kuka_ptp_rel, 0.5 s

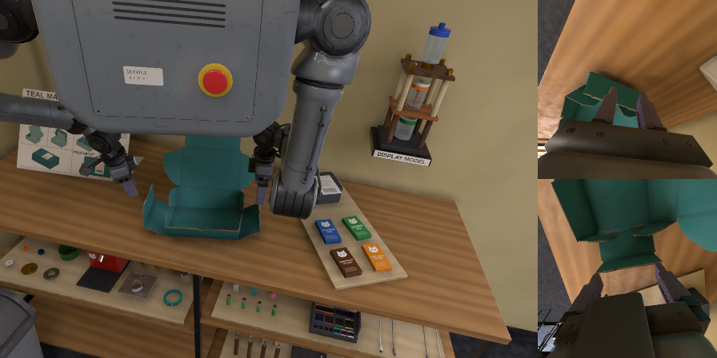R joints -10 -5 10 101 -72 -92 -24, 329 -205 153, 0 1 -100, 100 -8 0, 94. L joints 23 49 -65 101 -44 -36 35, 361 200 133, 17 -21 -96, 96 27 11, 36. Torso joints 681. Base. Camera -571 -55 836, 81 -15 -57, -12 -99 10

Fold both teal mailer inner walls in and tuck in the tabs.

R: PTP_REL {A1 2.07, A2 5.17, A3 -15.43, A4 -3.58, A5 7.83, A6 2.79, A7 8.31}
L: PTP_REL {A1 -7.42, A2 1.95, A3 9.38, A4 -1.01, A5 2.36, A6 6.40, A7 30.27}
L: GRIP(34.9)
